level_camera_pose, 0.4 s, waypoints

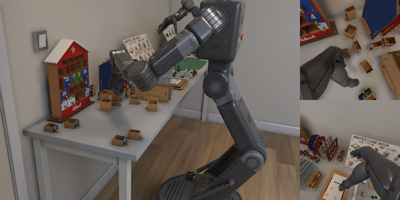R 123 250 1928, -17 86 -47, -94 0 35, 96, tips 15 -12 123, 21 106 124, 4 106 125, -13 107 122, -28 104 102. L -120 498 1441, 55 80 24, 83 -49 -27, 51, tips 15 -2 124, 15 -92 126, 6 -43 74, -10 -40 66, -21 -39 59. Base. Camera 587, 1 35 94, 100 -3 0
R531563732483586453406500535096t500500500i500500500m500500500r500500500l500500500 L470624610555580524583451473051t500500500i500500500m500500500r500500500l500500500 B500500500

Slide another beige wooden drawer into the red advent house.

L489623606586550512539452422050l500500499
